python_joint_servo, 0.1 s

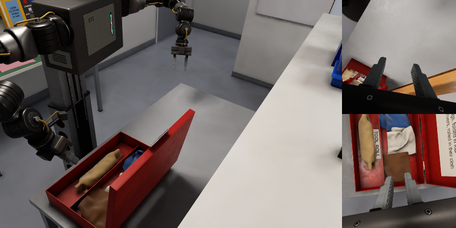R joints 95 104 -99 125 -64 10 22, 323 -492 291, 28 36 -89, 96 -5 28, 22. L joints 82 75 -92 129 -61 0 72, 392 340 261, 13 -38 -91, 94 35 -1, 49. Torso joints 886. Base. Camera 802 -933 941, -26 76 -60, 93 37 7
right.servo_j([1.663, 1.815, -1.736, 2.174, -1.113, 0.181, 0.382])
right.gripper.move(0.022)
left.servo_j([1.430, 1.313, -1.610, 2.252, -1.059, -0.004, 1.264])
left.gripper.move(0.049)
torso.move(0.886)
base.move(0.000, 0.000, 0.000)

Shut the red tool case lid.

right.servo_j([1.678, 1.811, -1.688, 2.173, -1.147, 0.230, 0.457])
left.servo_j([1.429, 1.314, -1.610, 2.251, -1.059, -0.004, 1.263])
